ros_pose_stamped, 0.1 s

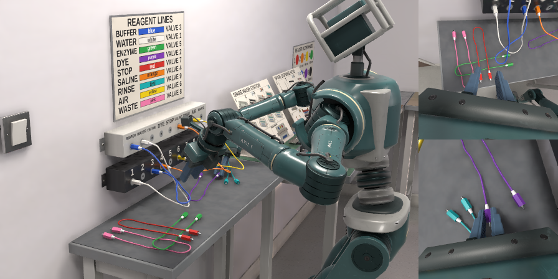R 517 -103 874, 1 54 -84, 100 0 0, 12. L 368 396 1040, 55 -20 -81, -34 -94 1, 31. Base. Camera -285 1601 1516, 43 -86 -26, -90 -45 1
right_pose: {position: {x: 0.5165, y: -0.1031, z: 0.8737}, orientation: {x: -0.679, y: -0.678, z: -0.202, w: 0.198}}
right_gripper: {position: 0.0118}
left_pose: {position: {x: 0.3683, y: 0.3955, z: 1.0402}, orientation: {x: 0.938, y: -0.160, z: 0.301, w: 0.057}}
left_gripper: {position: 0.0305}
base: {forward: 0.0000, left: 0.0000, turn_left: 0.000}

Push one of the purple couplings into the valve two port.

right_pose: {position: {x: 0.4957, y: -0.1160, z: 0.8827}, orientation: {x: -0.642, y: -0.712, z: -0.191, w: 0.208}}
right_gripper: {position: 0.0000}
left_pose: {position: {x: 0.3682, y: 0.3954, z: 1.0399}, orientation: {x: 0.938, y: -0.160, z: 0.301, w: 0.056}}
